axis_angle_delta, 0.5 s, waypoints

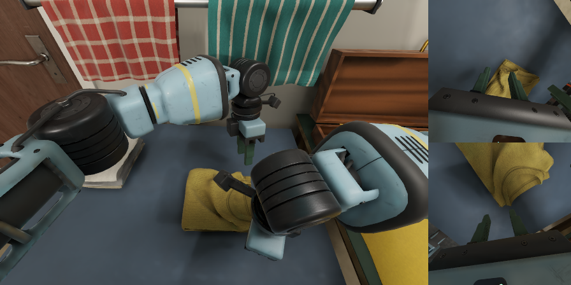R 356 -79 858, 17 -3 -99, 94 -30 17, 42. L 544 -63 860, -19 -8 -98, -93 -29 20, 40. Base. Head 3 46. Camera 217 4 1240, 70 4 -72, 5 -100 0

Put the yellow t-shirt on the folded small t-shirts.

right position: -0.6 3.2 0.1; rotation: -0.41 -0.17 0.90 19.9; gripper: 4.3
left position: 0.4 1.9 0.1; rotation: -0.28 0.15 -0.95 18.4; gripper: 4.3
